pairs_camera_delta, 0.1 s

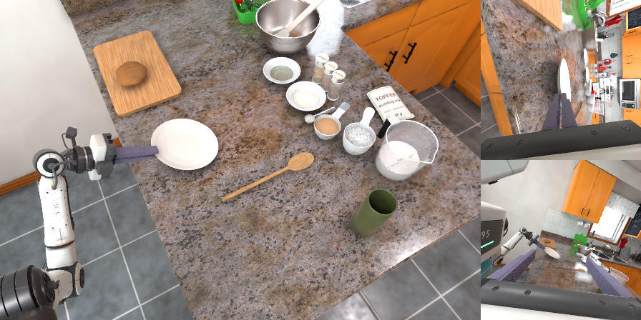R 35 320 437, -28 -77 57, 94 -34 -1, 128. L -249 -23 934, 79 -11 60, 39 -66 -64, 5. Camera 834, -3 -53 -85

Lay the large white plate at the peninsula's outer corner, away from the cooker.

R: position x=+0 y=+0 z=+0 | L: position x=-1 y=+11 z=+15 rotation rx=-0.1 ry=-0.5 rz=+0.3 grip=-5
